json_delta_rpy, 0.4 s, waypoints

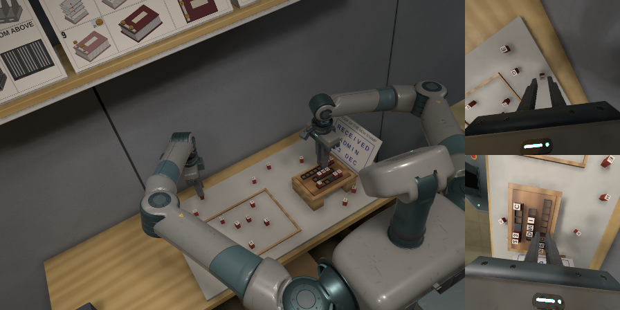R 569 -180 928, 1 0 -100, 100 2 1, 15. L 764 246 888, 4 -2 -100, 93 -38 5, 28. Base. Camera -229 418 1968, 69 -23 -69, -46 -87 -17

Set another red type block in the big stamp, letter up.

{"right": {"position": {"x": 0.0, "y": 0.1, "z": -3.4}, "grip": 0.07}, "left": {"position": {"x": -0.1, "y": -0.1, "z": 0.1}, "rotation": {"roll": 0.0, "pitch": 0.1, "yaw": -0.1}}}
